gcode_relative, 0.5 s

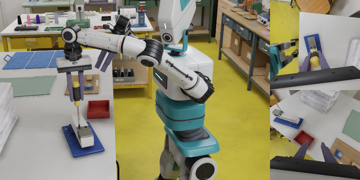R 389 -216 201, 52 16 -84, 29 -96 0, 55. L 549 163 221, 1 0 -100, 100 5 1, 29. Base. Camera 646 1449 791, -23 -89 -39, -97 26 -1

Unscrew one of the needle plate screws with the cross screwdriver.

T2 G91 G1 X-0.3 Y0.0 Z7.0 A0.0 B-0.1 C-5.1 S10.0
